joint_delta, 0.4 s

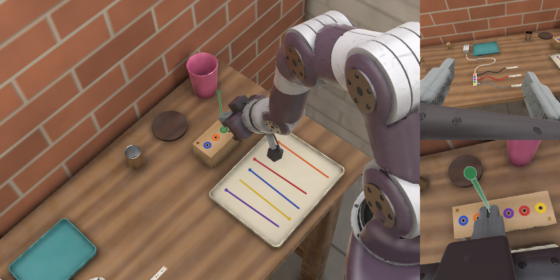R joints 65 30 80 57 -25 -33 7, 301 -577 104, 49 -50 -72, -71 -71 0, 2. L joints 7 24 51 131 -53 -89 142, 336 44 301, 62 -73 -29, -78 -56 -27, 94. Torso joints 888. Camera 276 134 1098, 5 -55 -83, -100 3 -8

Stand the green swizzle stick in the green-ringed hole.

R500527497482504494495498
